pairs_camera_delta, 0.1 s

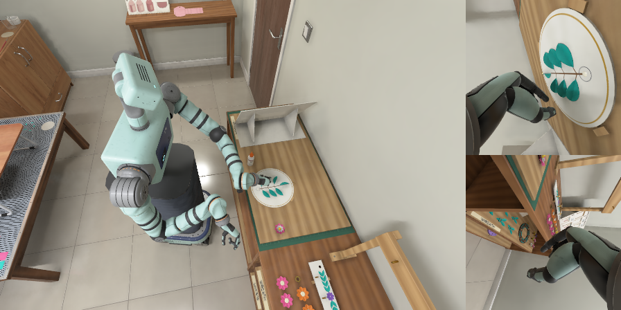R -14 398 943, -21 93 30, 93 28 -23, 24, tips 12 14 105, 13 65 105, 5 37 62. L 167 116 1125, 22 -25 94, -94 -32 13, 6, tips 13 -26 104, 13 -53 105, 5 -36 62. Base. Camera 1065, 1 -55 -83

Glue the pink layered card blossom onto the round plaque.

R: position x=+38 y=-7 z=+4 rotation rx=+5.1 ry=+7.2 rz=-3.7 grip=+6 thumb thumb_x=+0 thumb_y=-4 thumb_z=+0 index index_x=+0 index_y=+4 index_z=+0 middle middle_x=+0 middle_y=+0 middle_z=+0 | L: position x=-2 y=-53 z=-10 rotation rx=+0.2 ry=+2.2 rz=+1.5 grip=-1 thumb thumb_x=+0 thumb_y=-1 thumb_z=+0 index index_x=+0 index_y=+0 index_z=+0 middle middle_x=+0 middle_y=+0 middle_z=+0 | base forward=+0 left=+0 turn_left=+0.0
